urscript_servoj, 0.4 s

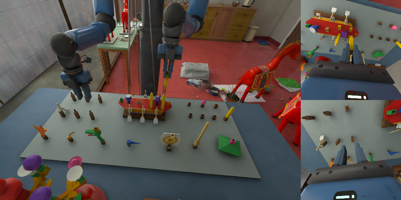R joints 6 3 96 1 -98 -6, 455 -252 153, 1 1 -100, 0 100 1, 28. L joints -27 -14 126 -6 -102 25, 358 102 233, 21 1 -98, -1 100 1, 12. Torso joints 841. Base. Camera 869 53 560, -72 -3 -69, -7 100 4
servoj([0.1064, 0.0487, 1.6743, 0.0131, -1.7110, -0.1083]) # right
rq_move(178) # right
servoj([-0.4674, -0.2372, 2.2020, -0.1061, -1.7762, 0.4440]) # left
rq_move(222) # left
set_torso([0.841])
set_base([0.000, 0.000, 0.0000])

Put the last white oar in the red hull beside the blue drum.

servoj([0.3395, 0.1196, 1.5780, 0.0154, -1.6656, -0.3422]) # right
servoj([-0.6141, -0.1592, 2.0836, -0.1283, -1.7520, 0.5853]) # left
rq_move(233) # left
set_base([0.000, 0.000, -0.0003])
